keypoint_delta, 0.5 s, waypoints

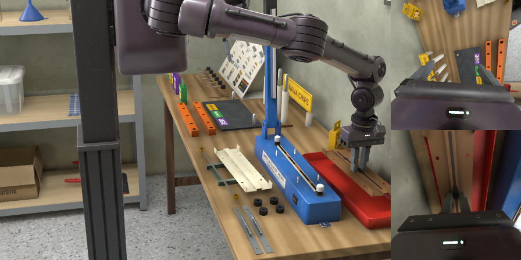R 453 660 1311, 0 100 0, -97 0 -24, 17. L 173 446 1745, 21 98 -7, -97 22 7, 110. Base. Camera 726, 0 38 92, 100 1 0

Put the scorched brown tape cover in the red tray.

R499538499495501501504501503 L500500500 B500500500
